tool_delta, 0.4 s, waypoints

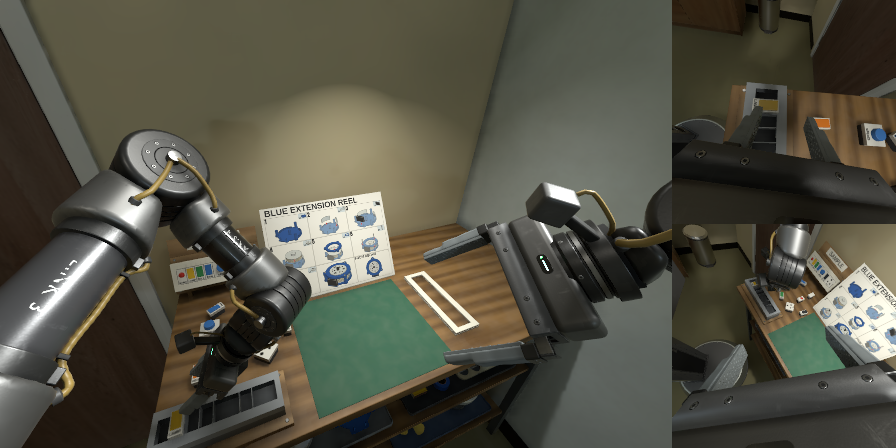R 130 229 222, -69 66 31, 2 -40 92, 110. L -270 510 274, -67 73 -14, -21 0 98, 59. Base. Camera 613, 0 49 87, 100 0 0

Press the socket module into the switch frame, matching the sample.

R499500500 L417593442464496539508 B500500500
